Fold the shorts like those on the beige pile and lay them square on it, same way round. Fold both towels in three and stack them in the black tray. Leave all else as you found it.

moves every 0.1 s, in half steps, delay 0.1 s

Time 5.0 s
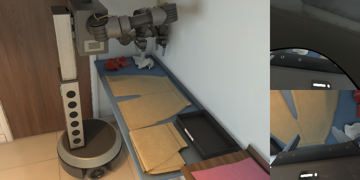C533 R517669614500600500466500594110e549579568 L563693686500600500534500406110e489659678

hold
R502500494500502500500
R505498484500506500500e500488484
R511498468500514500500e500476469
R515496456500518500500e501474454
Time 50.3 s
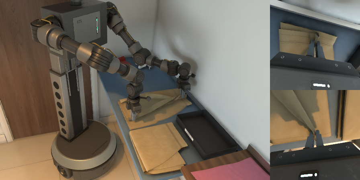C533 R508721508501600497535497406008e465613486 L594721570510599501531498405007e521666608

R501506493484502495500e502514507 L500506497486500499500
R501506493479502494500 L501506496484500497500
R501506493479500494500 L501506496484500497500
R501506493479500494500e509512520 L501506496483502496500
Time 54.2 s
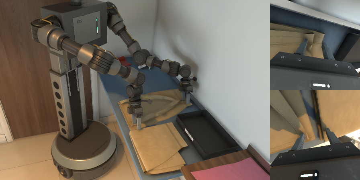C533 R513721492510595471533469411070e465617488 L598722558513597479530476408050e520663602

R505500491498498499500 L504500488
R503500490 L503502487
R503498490 L506500487
R503498490 L504500488
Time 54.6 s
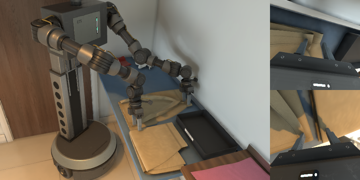C533 R513721491511595471533469411070e465617488 L599723555513597479530476408050e521661601

R502500491 L504500488
R502500491 L504500488
R503500493 L503500487
R505500491 L503500487
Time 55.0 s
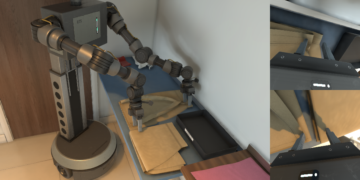C533 R514721489511595471533469411070e465616487 L599722553513597479530476408050e523658599

R505500491 L504500488
R502500491 L504500488
R502500491 L504500488
R502500491 L503500487
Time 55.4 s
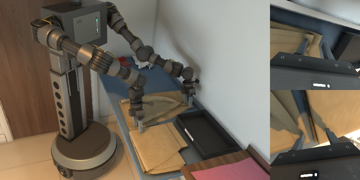C533 R515721487511595470533469411070e465616487 L600723551513597479530476408050e525655598

R503498493e494508492 L504498488
R502498494e492508491 L504500488
R502498494 L506498487
R502498491 L503496487
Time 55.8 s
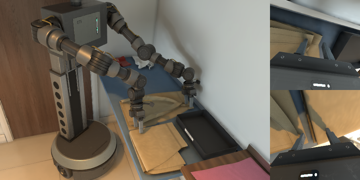C533 R515721486511595471533469411070e464618486 L601722548513597479530476408050e527651596

R502498494 L502496488
R501494496 L502494488e512474494
R501492496 L502492491e511474496
R501490496 L502490491e508480496
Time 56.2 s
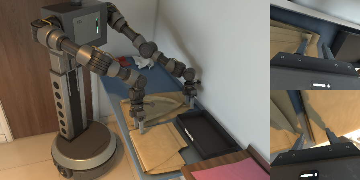C533 R515720484511595470533469411070e464617486 L601722546513597479530476408050e530646595

R501490496 L502492491
R503490497 L502490491
R501490498 L502488494
R501488498 L498490496
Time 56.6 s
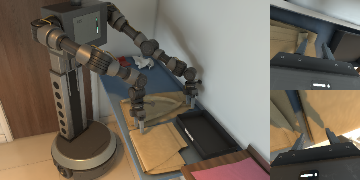C533 R516718484511595470533469411070e463615485 L602719544513597479530476408050e531642594

R500488497 L498488496
R500488497 L498488496
R500488500 L498488499
R499488502 L498488499
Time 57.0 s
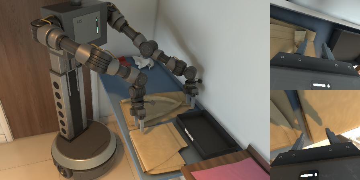C533 R516716483511595470533469411070e463614484 L602717544513597479530476408050e530643594

R499488502 L497488500
R500488500 L497486500
R500486500 L494488501
R499488502 L496488499
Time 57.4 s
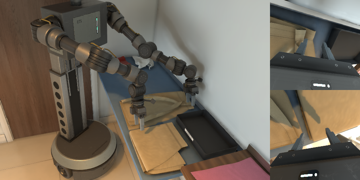C533 R516714483511595471533469411070e463612484 L601715544513597479530476408050e528646594

R499488502 L494488501
R499488502 L496488502
R500488503 L496488502
R499488504 L496488502
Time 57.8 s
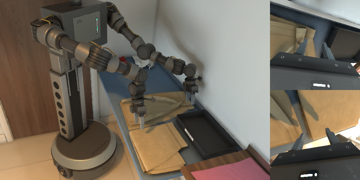C533 R516711484511595470533469411070e463611483 L600713544513597479530476408050e526649594

R499488504 L495490503
R497488503 L495490503
R497490503 L495488503
R500490503 L495488503
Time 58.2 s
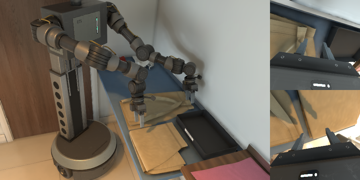C533 R515709484511595471533469411070e463609483 L600710544513597479530476408050e525651594

R500490503 L495490503
R499490504 L493490505
R498490506 L493490505
R498490506 L495490506
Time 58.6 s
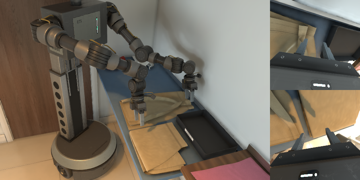C533 R515707485511595470533469411070e463608483 L598708545513597479530476408050e523653594

R499490504 L495490506
R499490504 L494492508
R499490504 L494492508
R498490506 L494492508
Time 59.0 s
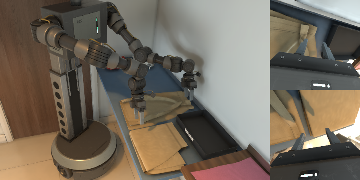C533 R515705486511595470533469411070e463606483 L597706546513597479530476408050e522656595

R498492506 L495490506
R498492506 L492492506
R498492506 L492492506
R498492506 L491492508
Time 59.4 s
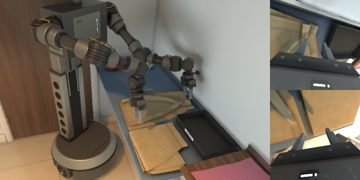C533 R515703487511595470533469411070e463605482 L596705548513597479530476408050e521658596

R498492506 L494490508
R498492506 L494492508
R498492506 L494494508
hold
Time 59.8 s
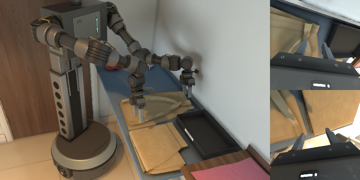C533 R514702488511595471533469411070e463604482 L594703549514597479530476408050e520660597

L497498503
hold
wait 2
R500500503501506498500 L500500500500504500500
R498502506504512498497 L498502499501510498500
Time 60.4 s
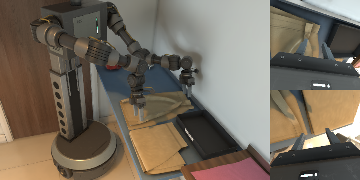C533 R514701489511595471533469411070e463604483 L594703550513597479530476408050e519661598

R497506507504518498500 L496504499503518497500
R497508510504524498500 L494506498503524497500
R497510513505530497500 L493506499504530495500
R496510515508534496496 L493508499504534495500
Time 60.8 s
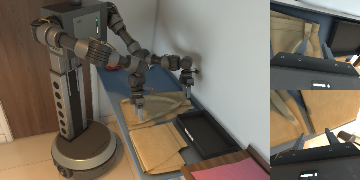C533 R514703490508596472520471406067e464606484 L593704549512597479517477404050e519661598

R496510515508536496500 L491508498504536495500
R495510516508538496500 L491508498504536495500
R495512516507538498500 L491508498505538494500
R496512517508536496496 L493510499503538493500
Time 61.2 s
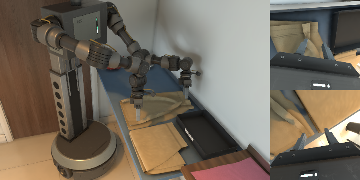C533 R513704493505597475498475403063e464609484 L592705549511597479495479402050e519662598

R496512517508536496500 L491510498502536494500
R495510516508536496500e502508504 L491508498504536495497
R496510515507538498500e505500509 L491508498505536494500
R497510516508538496496e505498507 L493508499505536494500
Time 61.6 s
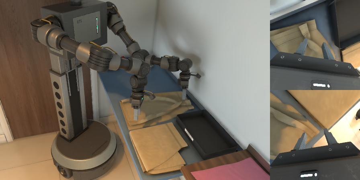C533 R512707496501598480473481406059e464612485 L590707549509597479470482406050e518663599

R498512519508538496500e502506504 L491510498504536495500
R497510516508536496500 L493506497504538495500
R496512517508536496500 L491508498504538495500
R497510516508536496495 L491508498505536494500
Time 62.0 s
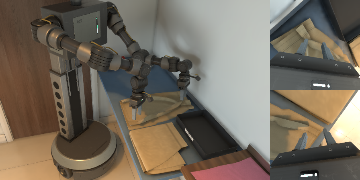C533 R512709500499599485449487415055e465613486 L589709548508598480446487417047e518663599

R497510516508538496500 L491508498505536494500
R497510516507538498500 L491508498504536495500
R496512517507536498500 L493508499504536495500
R498510519508536496496 L493508499504536495500
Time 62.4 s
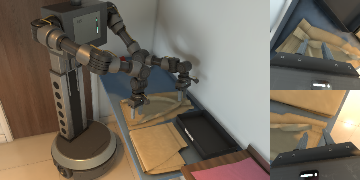C533 R511711503498600491428492431050e464616486 L587710548507598481426492433047e519663600

R497510516508538496500 L492510501505536494500
R497510516508536496500 L491508498504536495497
R497510513507532498500 L491508498504532495500
R497508513505528497500 L496506499504528495500
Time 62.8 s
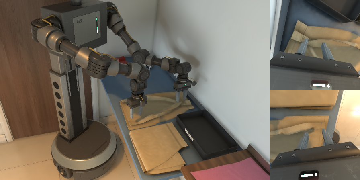C533 R511713506499600497413497451046e462620484 L586712548506598482412497453047e519663601

R500506510504522498500 L494506501503522497500
R499504507504514498497 L497502500501514498500
R500502503503508500500 L497500500500508500500
hold
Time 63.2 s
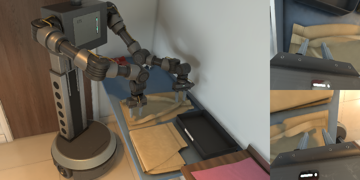C533 R511715508500600500406500465046e461623484 L585713548505598483405500468044e520663601

R500500500 L500500500
hold
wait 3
R500502500
R500506500
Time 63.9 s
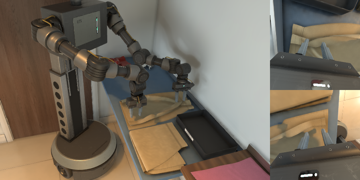C533 R511715508500600501406500466043e461623483 L585713548505598483405499469044e520662601

R500512500
R498516499
R498520499498498499500
R500522500
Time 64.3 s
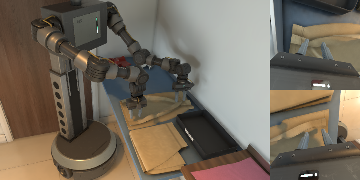C533 R511717508500600501406500466043e461624484 L585713548505598483405499469044e520662601

R500520500
R500518500
R500514500
R500510500
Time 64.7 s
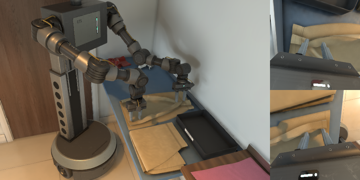C533 R511721508500600500406500465043e461627485 L585713548505598483405499469044e520662601

hold
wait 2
R500500500
R500502500
hold
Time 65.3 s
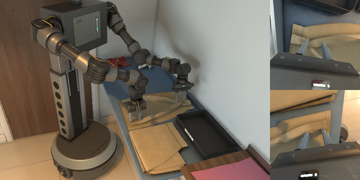C533 R511722508501600500406500465043e460628485 L585713548505598483405499469044e520662601

R499504502
hold
R500504500
R500504500
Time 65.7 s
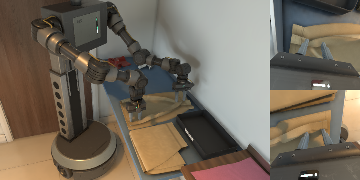C533 R511723508501600500406501465043e460628486 L585713548505598483405499469044e520662601

hold
R498504499
R498504499
R498504499
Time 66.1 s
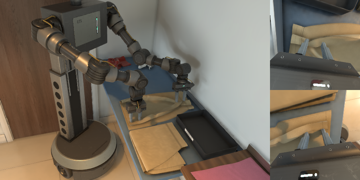C533 R511724508501600500406501465043e460629486 L585713548505598483405499469044e520662601

R500504500
hold
R500504500
R500504500
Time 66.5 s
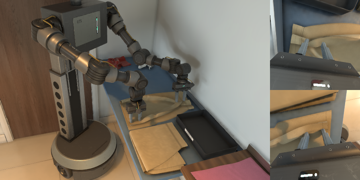C533 R511725508501600500406500465043e460629486 L585713548505598483405499469044e520662601

hold
R499502502
R500504500
R500504500
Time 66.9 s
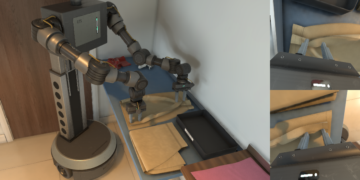C533 R511725508500600500406500465043e461629486 L585713548505598483405499469044e520662601

R500504500
hold
R500504500
R500498500
hold
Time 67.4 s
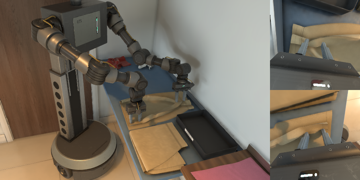C533 R511726508501600500406500465043e461630487 L585713548505598483405499469044e520662601

hold
hold
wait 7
R502500501500500500494
R502502501500500500490
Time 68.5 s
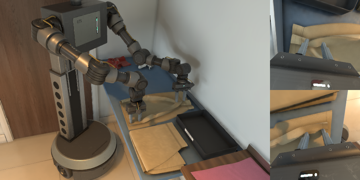C533 R511726508501600500406500465043e460630487 L585713548505598483405499469044e520662601

R504502501
R504500501500500500490
R506500502500500500493
R506500502500500500490
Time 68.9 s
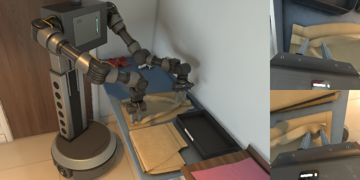C533 R511726508500600500406500465027e461630487 L585713548505598483405499469044e520662601

hold
R503500503500500500492
R506500502
R506500502500500500495
